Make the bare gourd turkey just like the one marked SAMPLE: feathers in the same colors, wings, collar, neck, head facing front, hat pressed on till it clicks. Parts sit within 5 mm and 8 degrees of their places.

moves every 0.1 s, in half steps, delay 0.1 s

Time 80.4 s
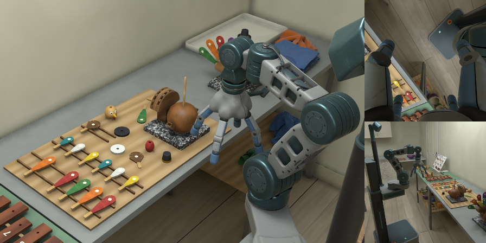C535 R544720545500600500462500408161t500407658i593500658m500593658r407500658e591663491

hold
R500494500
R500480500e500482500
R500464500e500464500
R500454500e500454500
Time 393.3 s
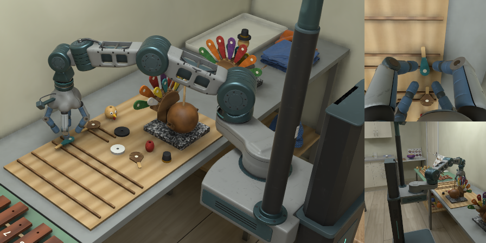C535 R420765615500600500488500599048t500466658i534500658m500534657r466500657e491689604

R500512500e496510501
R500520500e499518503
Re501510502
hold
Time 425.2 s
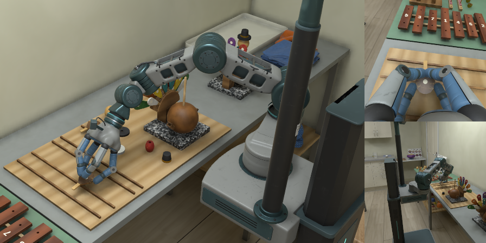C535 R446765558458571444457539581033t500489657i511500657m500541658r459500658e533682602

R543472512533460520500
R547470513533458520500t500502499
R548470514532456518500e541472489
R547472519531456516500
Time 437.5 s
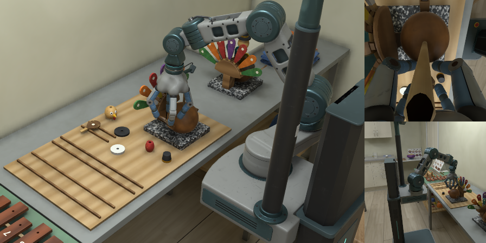C535 R504753624497600497510498401072t500454658i544500659m500545657r455500658e568658603

R485472482t500499500i503500499r499500500
R475458471500504500500t500501500i499500500
R460444459500524500500t500502500
R447440453499542498500
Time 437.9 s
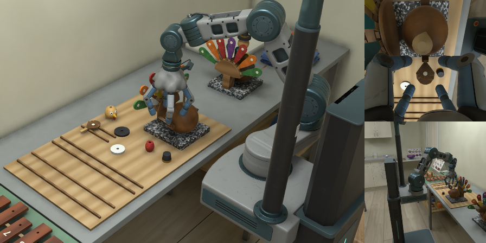C535 R502747620497600497510498401078t500450658i550500657m500547657r453500658e568656602

R437450457499550498500
R435468466499554498500i499500500e451516501
R436484476497556499500e447522507
R439496484497556499500t500501500i499500500e448524508
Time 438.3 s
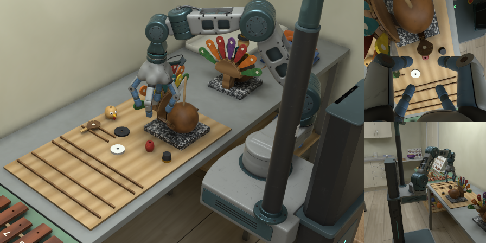C535 R488737611497600498470498405077t500452657i548500658m500547657r453500658e558658602

R440504492497556499500e445524512
R441510496499556498500e446524509
R443514502499556498500e444528510
R444518505500556500500
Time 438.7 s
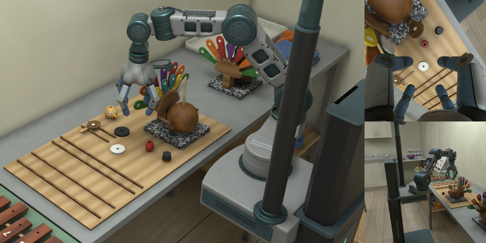C535 R475738609498600498434498425076t500453657i548500658m500547657r453500658e546664604

R448520510500556500500
R450522514500556500500
R451524518498556501500
R454524521498556501500
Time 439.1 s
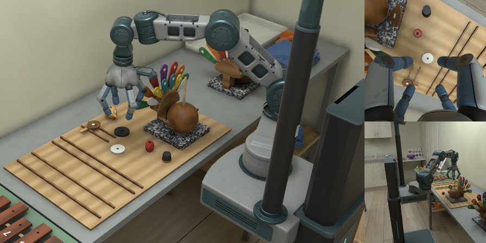C535 R464742611499600499409498458076t500453657i548500658m500547657r453500658e535669606

R458524524500556500500
R460524525500556500500e460528513
R461526527500556500500e462530514
R464526530500556500500e461526514
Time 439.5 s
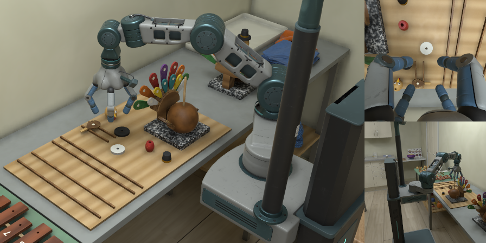C535 R455747616499600498400499498076t500453657i548500658m500547657r453500658e526675609

R465524532500556500500e465520515
R467524533500556500500e469524515
R470522534501556502500
R473524536502556499500
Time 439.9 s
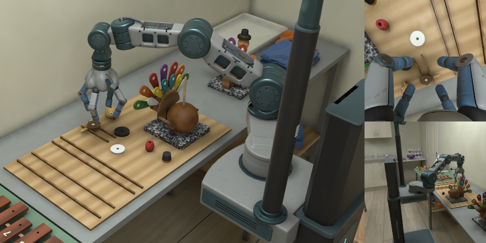C535 R448752623499600499408500539076t500453657i548500658m500547657r453500658e518680613

R475522537502556499500
R475522537500556500500
R480520539501556502500
R484518538500556500500
